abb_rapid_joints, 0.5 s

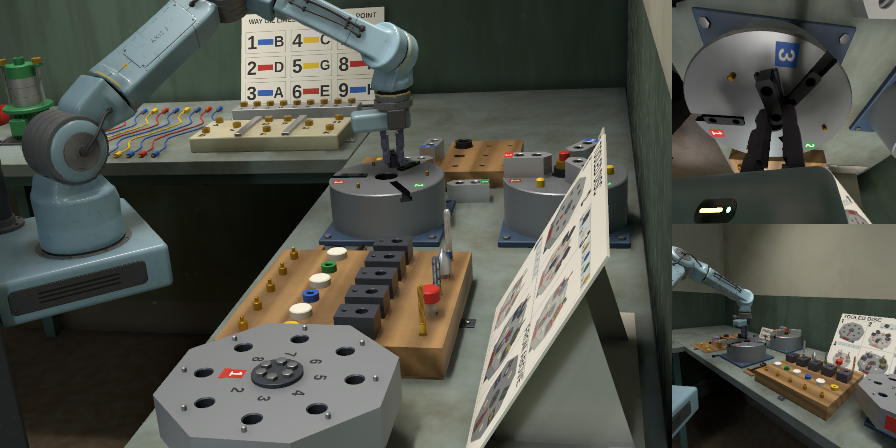R joints -17 55 -54 87 27 74 43, 623 -132 119, 0 0 -100, 93 -37 0, 14. Torso joints 514. Base. Camera -165 -1643 622, 37 86 -35, 90 -43 -9
MoveAbsJ [-17.1,55.1,-54.0,86.9,27.0,74.4,43.2], vmax, fine, tool0;
g_MoveTo 13.5;
Set_torso [513.6];
Set_base [0.0,0.0,0.0];

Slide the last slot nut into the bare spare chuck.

MoveAbsJ [-0.5,53.6,-49.4,84.8,23.3,73.0,20.8], vmax, fine, tool0;
g_MoveTo 0.0;
